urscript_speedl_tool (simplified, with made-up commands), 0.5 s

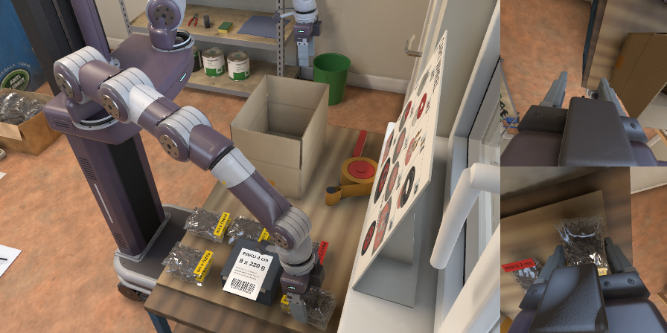R 76 842 452, 17 98 -13, -42 -5 -91, 75. L 140 664 1184, 6 100 -3, -36 0 -93, 60. Base. Camera 896, -4 69 72, 100 6 0

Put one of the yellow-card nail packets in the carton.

right: speedl(in_tool([-0.006, -0.014, -0.106, 0.01, -0.01, 0.00]), a=5)
right: rq_move(73)
left: speedl(in_tool([0.001, 0.001, 0.000, 0.00, 0.00, 0.00]), a=5)
left: rq_move(94)
set_base([0.000, 0.000, 0.000])
